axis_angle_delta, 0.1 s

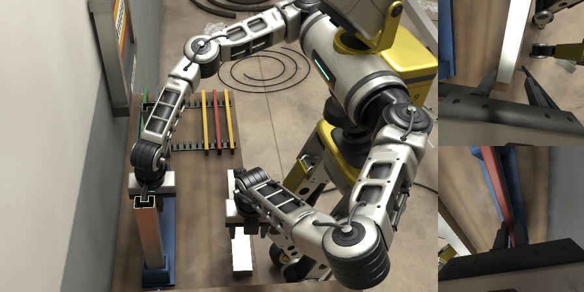R 516 13 836, -2 -9 -100, 98 -20 0, 12. L 321 161 857, -3 -12 -99, -97 23 0, 61. Base. Camera 548 744 1790, -18 -67 -72, -97 26 0

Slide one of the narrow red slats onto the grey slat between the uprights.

right position: 0.0 0.0 -1.2; rotation: 0.18 -0.93 -0.31 0.1; gripper: 0.0
left position: 0.0 0.0 0.0
base: 0.0 0.0 0.0
